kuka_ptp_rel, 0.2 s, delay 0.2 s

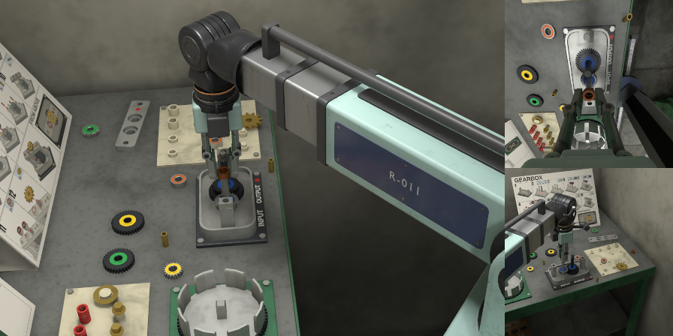R joints 15 90 61 59 0 -90 38, 610 -147 115, 0 0 -100, -79 -61 0, 21. Torso joints 715. Base. Camera -43 654 934, 47 -63 -62, -83 -56 -5

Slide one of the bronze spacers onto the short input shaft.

PTP_REL {A1 -0.02, A2 -2.19, A3 0.7, A4 0.7, A5 0.00, A6 2.19, A7 0.02}
GRIP(0.0)
